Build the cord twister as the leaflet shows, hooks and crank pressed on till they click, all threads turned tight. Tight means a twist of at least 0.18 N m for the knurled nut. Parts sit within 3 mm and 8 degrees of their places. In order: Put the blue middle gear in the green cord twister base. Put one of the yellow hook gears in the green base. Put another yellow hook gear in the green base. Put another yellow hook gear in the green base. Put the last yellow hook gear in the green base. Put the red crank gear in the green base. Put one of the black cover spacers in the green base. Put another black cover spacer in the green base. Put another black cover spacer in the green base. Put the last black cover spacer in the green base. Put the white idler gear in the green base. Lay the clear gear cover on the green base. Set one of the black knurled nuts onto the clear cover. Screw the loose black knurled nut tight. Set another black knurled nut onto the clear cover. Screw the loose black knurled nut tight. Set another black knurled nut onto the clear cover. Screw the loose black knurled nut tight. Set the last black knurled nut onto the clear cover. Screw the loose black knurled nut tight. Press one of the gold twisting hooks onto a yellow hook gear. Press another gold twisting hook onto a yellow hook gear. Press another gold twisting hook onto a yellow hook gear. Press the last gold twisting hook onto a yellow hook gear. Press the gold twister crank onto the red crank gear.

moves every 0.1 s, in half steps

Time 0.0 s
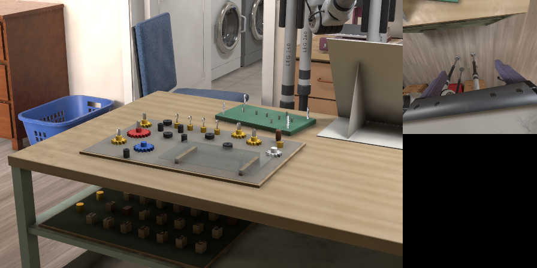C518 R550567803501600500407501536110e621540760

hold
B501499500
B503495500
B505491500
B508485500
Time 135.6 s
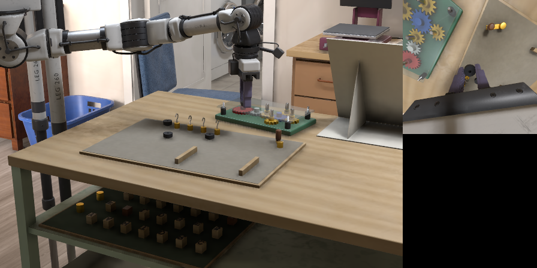C518 R530620682500600500516500401025e455581729

B494508499
B495507499
B495507500
B496506500
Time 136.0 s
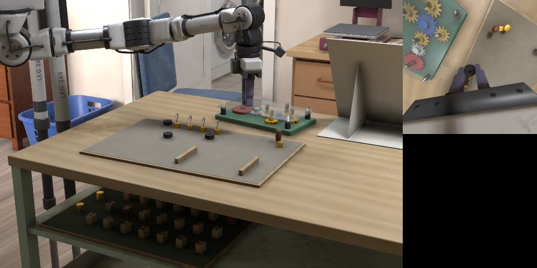C518 R531620685500600500516500401025e457581732

B496505500
B497504499
B497503499
hold
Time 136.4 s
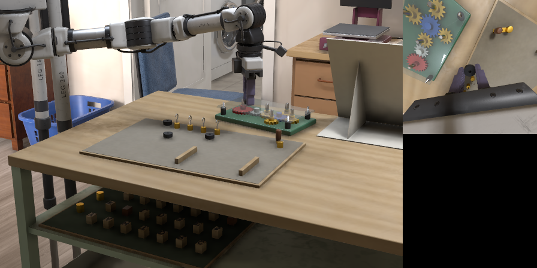C518 R532620687500600500516500401025e458581734

B499502500
hold
hold
hold
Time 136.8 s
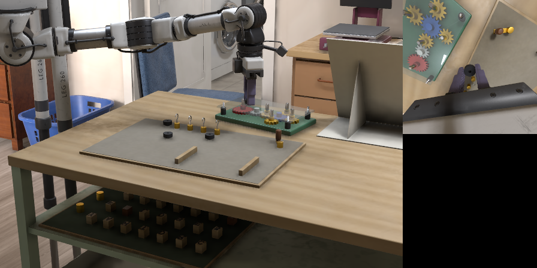C518 R533620687500600500516500401025e458581734

hold
B499501500
hold
B498502500
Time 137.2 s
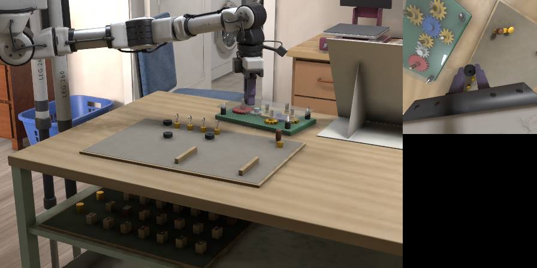C518 R533620688500600500516500401025e458581735

B498502500
B498503500
B498503500
B498503500
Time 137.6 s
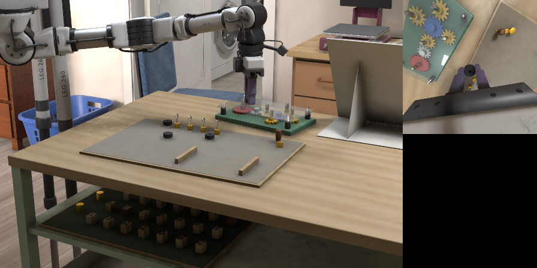C518 R533620689500600500516500401025e459581736

B498503500
B498503500
B498503499
B497504499
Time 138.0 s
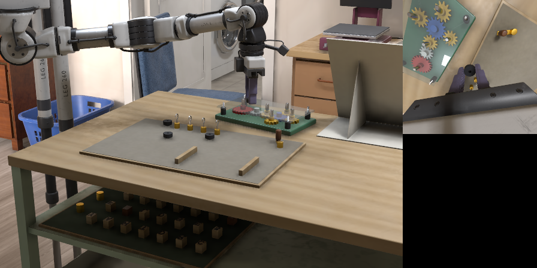C518 R534620690500600500516500401025e459581737

B497504499
B497504500
B497504500
B497505500
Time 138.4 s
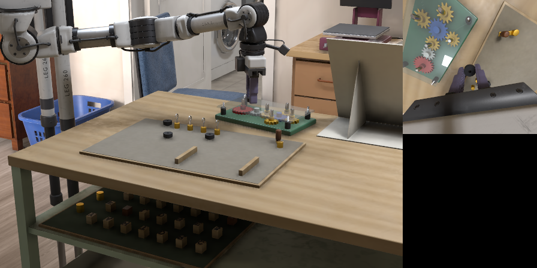C518 R534620692500600500516500401025e460581739

B496505500
B496505500
B496505499
B497505499
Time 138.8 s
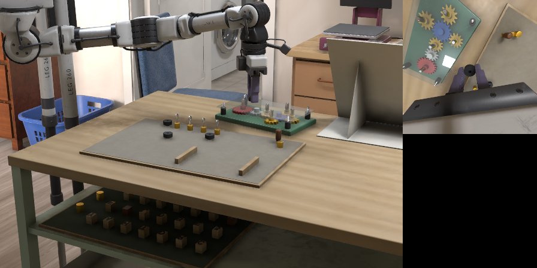C518 R535620694500600500516500401025e461581741

B497505499
B497504500
B496504500
B496505500
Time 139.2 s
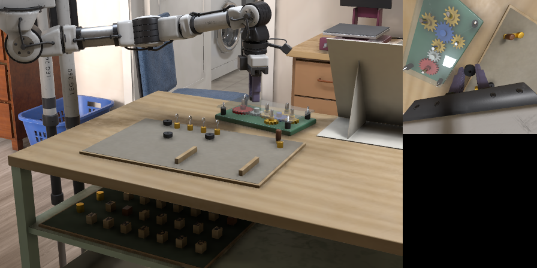C518 R536620695500600500516500401025e462581743

B497505500
B497505500
B497504500
B497504499
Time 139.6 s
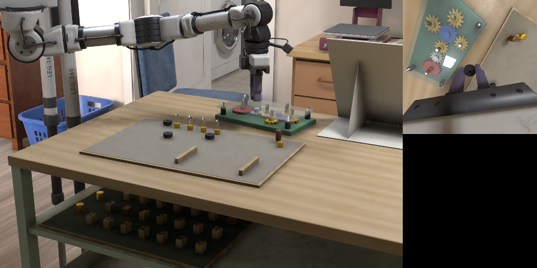C518 R538620697500600500516500401025e463581745

B497504499
B497504499
B497504500
B497504500
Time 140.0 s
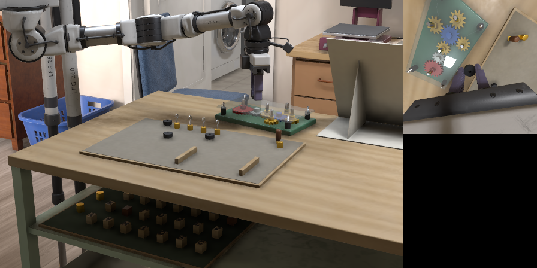C518 R538620699500600500515500401025e464581746

B497504500
B498503500
B498503500
B498503500
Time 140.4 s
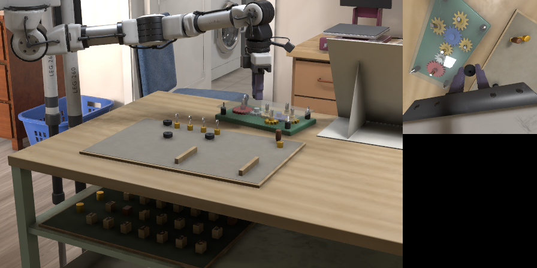C518 R539620700500600500515500401025e465581748

B498503499
hold
B499502500
hold
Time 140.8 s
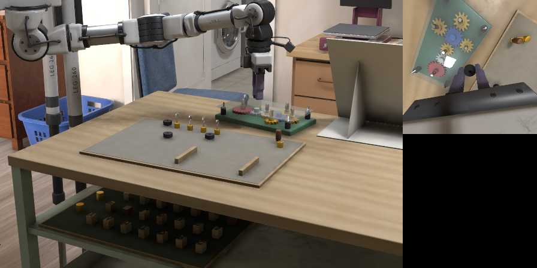C518 R539620701500600500515500401025e465581748

B499501500
B499501500
hold
hold
